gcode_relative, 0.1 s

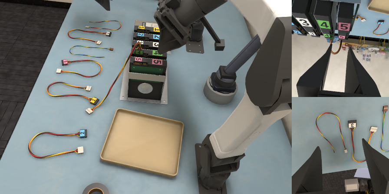R 399 -293 118, -4 3 -100, -2 100 3, 75. L 212 44 200, 66 -8 -74, 14 99 2, 30. Camera 272 589 620, -4 -66 -75, -99 -5 9

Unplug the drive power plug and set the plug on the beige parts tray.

T2 G91 G1 X-0.7 Y-12.5 Z-1.8 A-0.6 B-1.7 C1.2 S29.6
